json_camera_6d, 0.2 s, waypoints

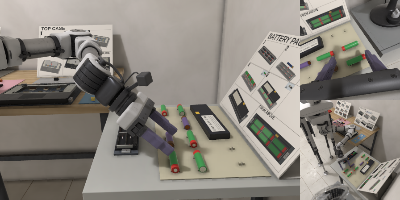R 45 89 549, 77 63 9, -19 35 -92, 78. Camera 340, -2 -93 -35
{"arm": {"position": [0.045, 0.089, 0.549], "rotation": [0.610, -0.690, -0.390, -0.185, 0.354, -0.917], "gripper": 0.078}}

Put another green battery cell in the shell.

{"arm": {"position": [0.049, 0.102, 0.540], "rotation": [0.568, -0.772, -0.286, 0.006, 0.351, -0.936], "gripper": 0.078}}
